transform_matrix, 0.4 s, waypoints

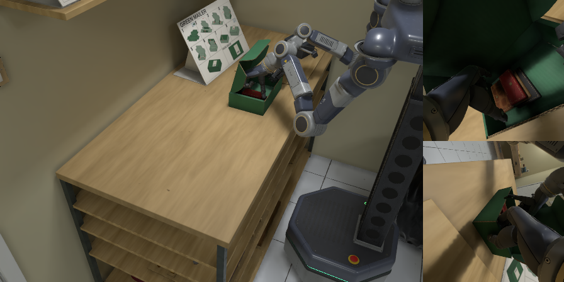R 475 -140 863, 50 11 -86, -16 99 3, 4, tips 14 36 124, 20 56 126, 4 54 125, -13 52 121, -28 51 109. L 515 39 882, 2 19 -98, -100 2 -2, 71, tips 15 12 123, 15 -106 123, 6 -44 75, -10 -40 66, -21 -39 60. Base. Camera 68 1361 1762, 33 -70 -64, -90 -43 0
right matrix: -0.853 -0.164 0.495 0.475 -0.127 0.986 0.108 -0.140 -0.506 0.029 -0.862 0.863; gripper: 0.004; thumb: 0.014 0.036 0.124; index: 0.020 0.056 0.126; middle: 0.004 0.054 0.125; ring: -0.013 0.052 0.121; little: -0.028 0.051 0.109
left matrix: -0.017 -1.000 0.019 0.515 -0.981 0.021 0.191 0.039 -0.192 -0.015 -0.981 0.882; gripper: 0.071; thumb: 0.015 0.012 0.123; index: 0.015 -0.106 0.123; middle: 0.006 -0.044 0.075; ring: -0.010 -0.040 0.066; little: -0.021 -0.039 0.060
base: 0.000 0.000 0.000

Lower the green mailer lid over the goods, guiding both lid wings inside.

right matrix: -0.852 -0.163 0.497 0.476 -0.125 0.986 0.109 -0.140 -0.508 0.031 -0.861 0.863; gripper: 0.000; thumb: 0.014 0.064 0.112; index: 0.020 0.038 0.118; middle: 0.004 0.048 0.121; ring: -0.012 0.045 0.118
left matrix: -0.018 -1.000 0.017 0.516 -0.981 0.021 0.192 0.040 -0.193 -0.013 -0.981 0.841; thumb: 0.016 0.011 0.123; index: 0.016 -0.105 0.123; ring: -0.010 -0.041 0.066
